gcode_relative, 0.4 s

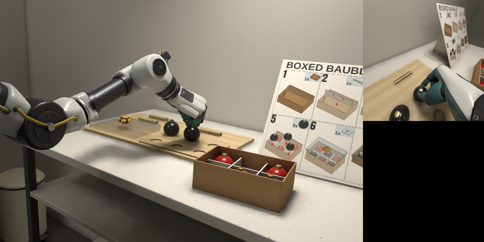R 740 -294 70, 49 23 -84, 42 -91 0, 1, tips 15 35 125, 16 56 126, 6 45 63, -10 42 57, -22 41 51. Base. Camera -86 -769 315, 82 51 -25, 54 -84 5

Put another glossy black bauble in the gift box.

G91 G1 X-0.7 Y-1.4 Z32.3 A0.0 B0.0 C0.0 S0.2
M100 (thumb) -0.6 -1.0 0.1
M100 (index) -0.7 0.9 1.0
M100 (ring) 0.3 0.9 -1.0
M100 (little) -0.4 1.2 -1.4
